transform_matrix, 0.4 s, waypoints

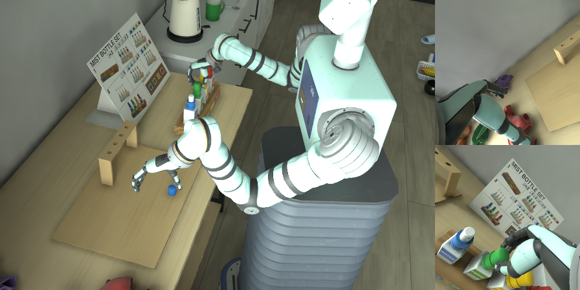R 361 -445 964, 1 0 -100, 91 -42 1, 24, tips 12 20 104, 20 57 106, 5 57 105. L 455 213 1104, 0 0 -100, -100 0 0, 81, tips 13 10 103, 18 -89 104, 3 -89 105. Base. Camera 390 990 1926, -7 -75 -66, -100 2 7
right matrix: 0.420 0.907 0.006 0.361 0.907 -0.420 -0.001 -0.445 0.001 0.006 -1.000 0.964; gripper: 0.024; thumb: 0.012 0.020 0.104; index: 0.020 0.057 0.106; middle: 0.005 0.057 0.105
left matrix: 0.000 -1.000 -0.003 0.455 -1.000 0.000 0.002 0.213 -0.002 0.003 -1.000 1.104; gripper: 0.081; thumb: 0.013 0.010 0.103; index: 0.018 -0.089 0.104; middle: 0.003 -0.089 0.105
base: 0.000 0.000 0.000

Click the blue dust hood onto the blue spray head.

right matrix: 0.339 0.941 0.000 0.372 0.941 -0.339 -0.005 -0.381 -0.005 0.002 -1.000 0.992; gripper: 0.035; thumb: 0.012 0.014 0.104; index: 0.020 0.063 0.106; middle: 0.005 0.063 0.105
left matrix: 0.000 -1.000 -0.002 0.454 -1.000 0.000 0.001 0.214 -0.001 0.002 -1.000 1.104
